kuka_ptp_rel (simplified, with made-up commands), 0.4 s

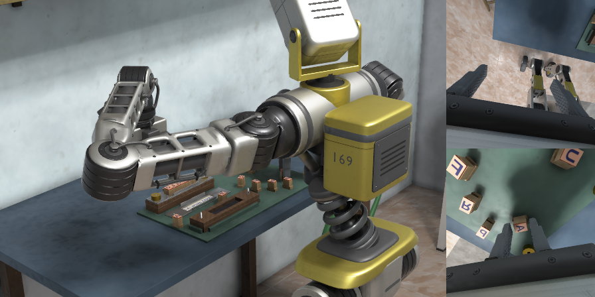R joints 25 51 -28 98 -125 98 -30, 417 -345 36, 0 0 -100, 81 -59 0, 31. L joints 109 81 -87 134 -73 103 -125, 287 295 272, 0 0 -100, 0 -100 0, 110. Torso joints 415. Base. Camera -811 1214 895, 64 -68 -37, -74 -68 -3

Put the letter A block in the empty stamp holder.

R: PTP_REL {A1 -0.14, A2 0.04, A3 -0.03, A4 -0.11, A5 -0.03, A6 -0.23, A7 -0.10}
